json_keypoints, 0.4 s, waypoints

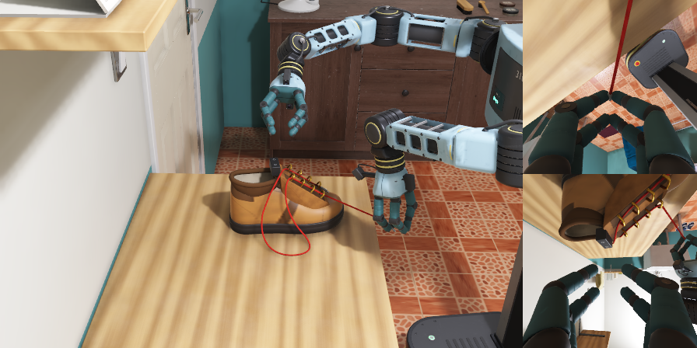R 629 -52 245, 23 82 -53, -96 27 0, 30, tips 18 -23 131, 19 23 131, -19 23 131, -19 -23 131. L 410 178 111, -16 17 -97, -71 -70 0, 1, tips 18 9 130, 19 -8 130, -19 -6 129, -19 5 129. Base. Camera 798 1208 875, -8 -85 -51, -100 10 0
{"right": {"points": [600.7, -149.7, 308.4, 652.7, -58.6, 245.0, 604.5, -44.9, 245.0], "thumb": [18.4, -23.1, 131.2], "index": [18.6, 23.2, 131.1], "middle": [-18.6, 22.9, 131.0], "ring": [-18.6, -22.8, 131.0]}, "left": {"points": [429.7, 158.4, 227.9, 403.0, 171.1, 111.2, 417.9, 185.9, 111.2], "thumb": [18.1, 9.1, 130.0], "index": [18.6, -8.1, 130.2], "middle": [-18.6, -5.6, 129.0], "ring": [-18.6, 5.4, 129.0]}, "base": [0.0, 0.0, 0.000]}

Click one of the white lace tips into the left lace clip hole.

{"right": {"points": [600.6, -150.2, 308.4, 652.7, -59.2, 245.0, 604.5, -45.4, 245.0], "index": [18.6, 23.3, 131.0], "middle": [-18.6, 23.0, 131.0], "ring": [-18.6, -22.9, 131.0]}, "left": {"points": [400.5, 215.6, 239.2, 369.2, 238.1, 125.1, 384.9, 250.5, 125.0], "thumb": [18.1, -0.9, 125.6], "index": [19.6, 8.8, 121.7], "middle": [-18.6, 8.3, 122.1], "ring": [-18.6, -8.1, 121.3]}}
